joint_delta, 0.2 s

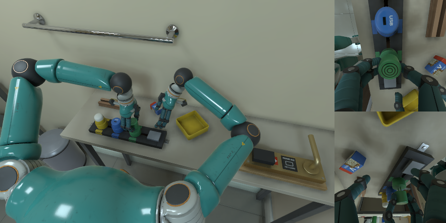R joints 93 60 -44 103 110 -89 -132, 465 -83 78, -14 45 -88, -95 -30 0, 89, tips 0 -54 146, 12 53 146, -12 53 147. L joints 138 49 -89 111 -67 80 77, 402 13 89, 4 1 -100, 98 -19 4, 35, tips 0 26 145, 12 -27 147, -12 -25 146. Torso joints 405. Base. Camera -41 -238 705, 65 14 -75, 18 -98 -4

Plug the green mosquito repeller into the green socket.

R500500500500500500500501t500500500i500500501m500500500 L499496497499498501501485t500479492i500519494m500516495 B500500500
